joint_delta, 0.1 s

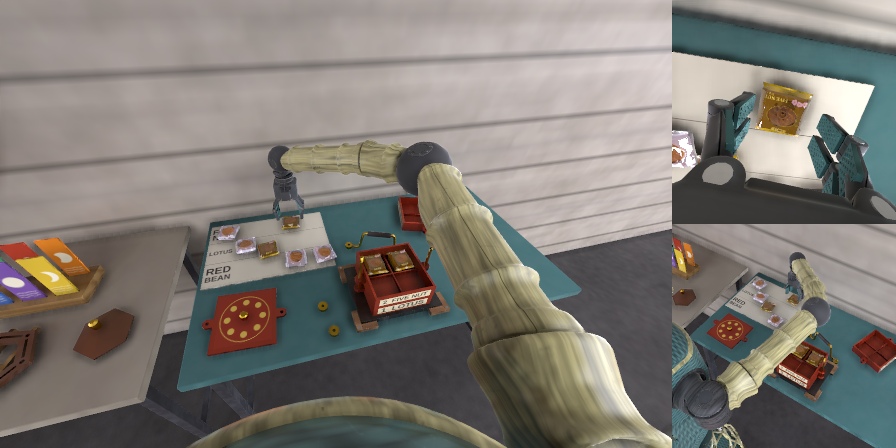R joints 95 11 68 61 105 75 -129, 928 29 66, -1 -1 -100, -8 -100 1, 78. Torso joints 618. Base. Head -10 41. Camera 134 -14 694, 74 -13 -66, -17 -98 0

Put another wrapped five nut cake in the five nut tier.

R499500498502495494503500 B500500500 E501500
